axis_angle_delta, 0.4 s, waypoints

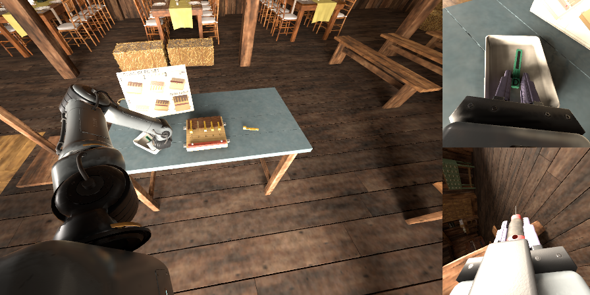R 115 -715 164, 12 -75 -65, -35 58 -74, 32. L 82 779 24, -29 71 -64, 92 38 0, 23. Head 64 53. Camera 192 67 750, 26 55 -80, 90 -43 0

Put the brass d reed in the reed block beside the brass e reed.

right position: 0.0 0.0 0.1; rotation: -0.94 -0.18 0.27 0.1; gripper: 0.0
left position: 0.4 -0.8 2.0; rotation: -0.33 0.57 -0.75 0.1; gripper: 2.6
